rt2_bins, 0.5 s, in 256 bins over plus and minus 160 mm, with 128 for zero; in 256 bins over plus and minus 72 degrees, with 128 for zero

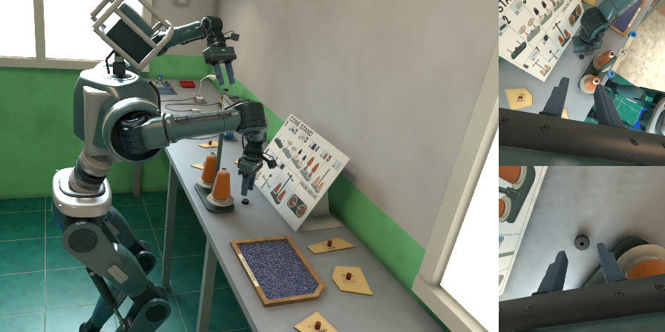R 471 -83 57, -1 0 -100, -71 -71 0, 44. L 419 112 392, 18 -54 -82, -94 -34 2, 38. Base. Camera -185 -1490 861, 38 82 -42, 92 -36 13

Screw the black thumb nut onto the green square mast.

0 127 128 109 128 128 128 153 128 128 128 128 128 128 167 128 128 128
